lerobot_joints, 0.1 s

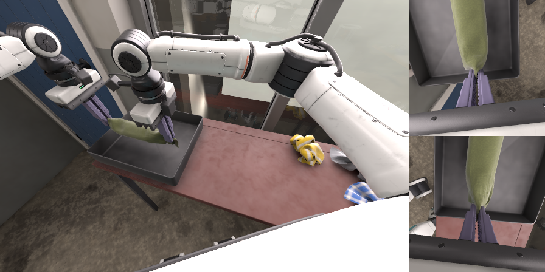R joints 96 6 -87 84 90 -96 19, 463 20 934, 8 -6 -99, 85 -52 10, 6. L joints 94 35 -86 69 90 -92 -87, 593 233 935, 8 -5 -100, -85 52 -10, 6. Torso joints 311. Base. Head -14 49. Camera 146 -19 1277, 64 -16 -75, -25 -97 0
{"right_j1.pos": 95.7, "right_j2.pos": 6.0, "right_j3.pos": -87.0, "right_j4.pos": 83.5, "right_j5.pos": 89.8, "right_j6.pos": -96.3, "right_j7.pos": 18.9, "right_grip.pos": 5, "left_j1.pos": 93.7, "left_j2.pos": 34.5, "left_j3.pos": -85.5, "left_j4.pos": 69.3, "left_j5.pos": 90.3, "left_j6.pos": -91.5, "left_j7.pos": -86.9, "left_grip.pos": 5, "t1.pos": 311.2, "forward.pos": 0.0, "left.pos": 0.0, "turn_left.pos": 0.0, "pan.pos": -14.2, "tilt.pos": 48.7}

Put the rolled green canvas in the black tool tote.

{"right_j1.pos": 94.7, "right_j2.pos": 7.6, "right_j3.pos": -89.7, "right_j4.pos": 83.6, "right_j5.pos": 87.1, "right_j6.pos": -93.3, "right_j7.pos": 17.3, "right_grip.pos": 5, "left_j1.pos": 91.9, "left_j2.pos": 32.1, "left_j3.pos": -86.6, "left_j4.pos": 65.9, "left_j5.pos": 89.9, "left_j6.pos": -86.7, "left_j7.pos": -88.0, "left_grip.pos": 5, "t1.pos": 311.7, "forward.pos": 0.0, "left.pos": -0.1, "turn_left.pos": 0.0, "pan.pos": -14.3, "tilt.pos": 48.7}
